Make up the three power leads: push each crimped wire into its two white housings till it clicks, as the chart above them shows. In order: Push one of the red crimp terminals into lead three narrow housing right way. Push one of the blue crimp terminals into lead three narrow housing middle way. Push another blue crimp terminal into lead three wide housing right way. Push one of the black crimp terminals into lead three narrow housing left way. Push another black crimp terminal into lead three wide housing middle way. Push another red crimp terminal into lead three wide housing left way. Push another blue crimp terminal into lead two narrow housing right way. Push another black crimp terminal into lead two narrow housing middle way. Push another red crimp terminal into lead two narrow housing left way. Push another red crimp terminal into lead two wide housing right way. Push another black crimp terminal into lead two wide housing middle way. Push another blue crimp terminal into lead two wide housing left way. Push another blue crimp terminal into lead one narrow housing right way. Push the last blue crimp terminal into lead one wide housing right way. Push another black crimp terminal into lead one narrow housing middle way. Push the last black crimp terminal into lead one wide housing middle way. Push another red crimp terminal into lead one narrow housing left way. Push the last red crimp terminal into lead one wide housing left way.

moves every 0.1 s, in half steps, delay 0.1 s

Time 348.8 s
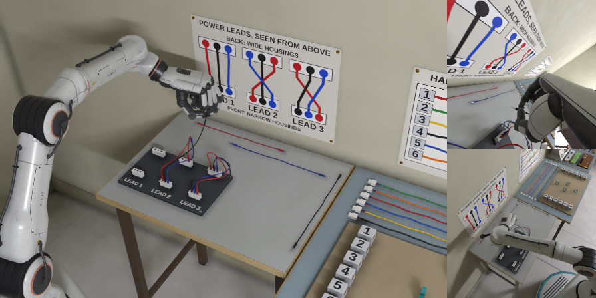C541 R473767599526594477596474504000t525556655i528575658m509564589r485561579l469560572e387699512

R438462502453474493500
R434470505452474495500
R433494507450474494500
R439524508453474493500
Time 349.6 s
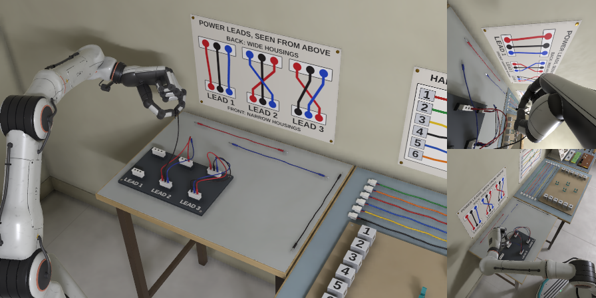C541 R452767600554557438581486557000t525556655i528575658m509564589r485561579l469560572e377703520

R510604499467480497500
R512592496480488498500
R511572493494494499500
R511558490t502509495i502490494
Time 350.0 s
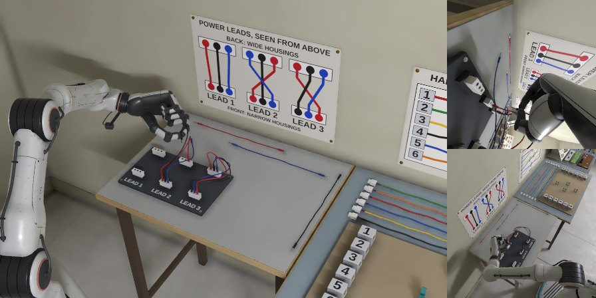C541 R455788601564537433572500569000t524556655i526575658m509564589r485561579l469560572e378711528

R508536491t502510495
Rt501507496i501492495
R499500497t501508496i502491495
Rt501505497i501494496r500501499
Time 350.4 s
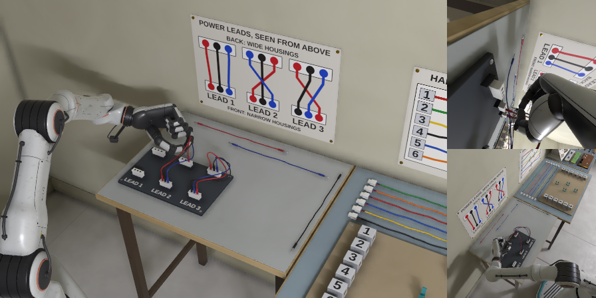C541 R456797599565537434571500570000t524556655i526575658m509564589r485561579l469560572e379713530

hold
Rr500501500
Ri501494497
hold
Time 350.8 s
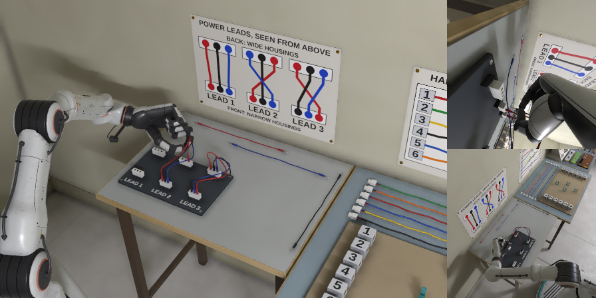C541 R456797599565538434571500570000t524555655i526575657m509564589r486561579l469560572e379713530

hold
R499498495498500499500
R498502492497500498500
R496506491495498497500
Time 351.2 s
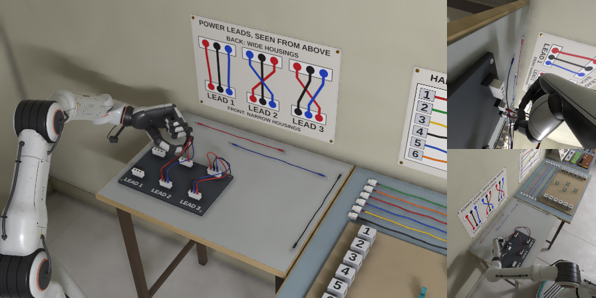C541 R456797599565537434571500570000t524555655i526575658m509564589r486561579l469560572e379713530

R497506489
R497506489
R500504493
R499504497
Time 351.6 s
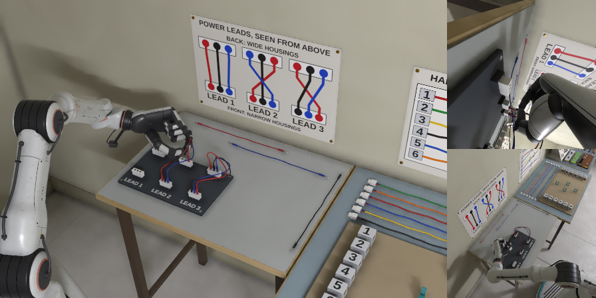C541 R456799597566534434571501571000t524555655i526575658m509564589r486561579l469560572e378713530

R499504497
R499502497
R499502497
R499502497
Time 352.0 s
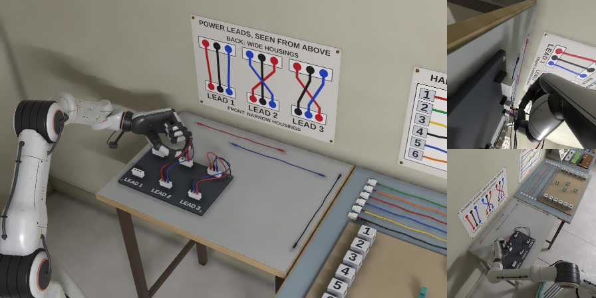C541 R456800597566535433571501571000t524555655i526575658m509564589r486561579l469560572e378714531

R499504497
hold
R499502497
R499502497
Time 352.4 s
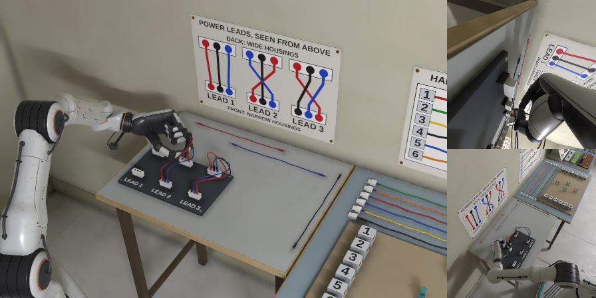C541 R456801597566535434571501571000t524555655i526575658m509564589r486561579l469560572e378714531

R498502499
R498502499m500500501
R499498497t501507497i502493496
Rt501508496i502492495
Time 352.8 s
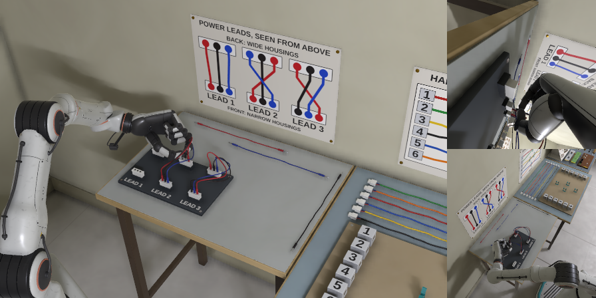C541 R456802597566535434571501571000t524555655i526575658m509564589r486561579l469560572e378715531

hold
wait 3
Ri501491495
Rt501511494i502489493
R499500497t501512494i502488493
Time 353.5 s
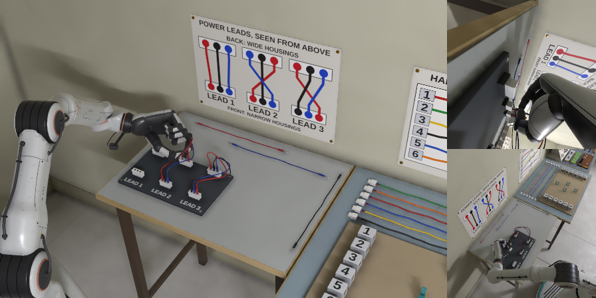C541 R456802597566535433571501571000t524555655i527575658m509564589r486561579l469560572e378714531

hold
Rt501514493i502486491
Rt503517491i504484489
R499500497t502519490i502481488
